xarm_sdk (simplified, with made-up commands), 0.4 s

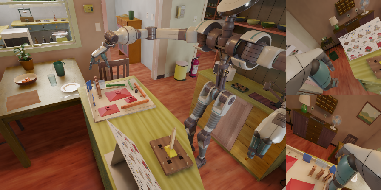R 841 -466 258, 3 5 -100, 99 -15 2, 85, tips 21 -14 152, 22 129 153, 9 55 93. L 580 633 347, 0 0 -100, -98 -20 0, 15, tips 21 -33 153, 23 -83 155, 8 -54 93. Base. Camera 1108 766 822, -40 -72 -56, -88 47 2
right.set_servo_cartesian([840.5, -465.7, 257.7, 178.8, -2.9, 81.2])
right.set_gripper_position(610)
right.move_thumb(21.4, -13.8, 151.8)
right.move_index(21.6, 129.4, 152.6)
right.move_middle(8.6, 54.6, 93.0)
left.set_servo_cartesian([579.7, 632.6, 346.7, -179.9, -0.1, -78.4])
left.set_gripper_position(107)
left.move_thumb(21.4, -33.0, 153.3)
left.move_index(23.1, -82.9, 155.0)
left.move_middle(8.2, -53.9, 93.1)
base.move(0.0, 0.0, 0.0)

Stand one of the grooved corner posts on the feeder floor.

right.set_servo_cartesian([851.6, -466.3, 260.1, 177.2, -1.0, 81.2])
right.set_gripper_position(612)
right.move_thumb(21.2, -13.5, 151.9)
right.move_index(21.6, 129.5, 152.5)
right.move_middle(8.9, 54.7, 92.7)
left.set_servo_cartesian([579.6, 632.6, 347.4, -179.8, -0.2, -78.4])
left.set_gripper_position(104)
left.move_thumb(21.3, -33.4, 153.3)
left.move_index(22.8, -81.9, 154.9)
left.move_middle(8.1, -54.0, 93.3)
base.move(-0.1, 0.1, 0.0)
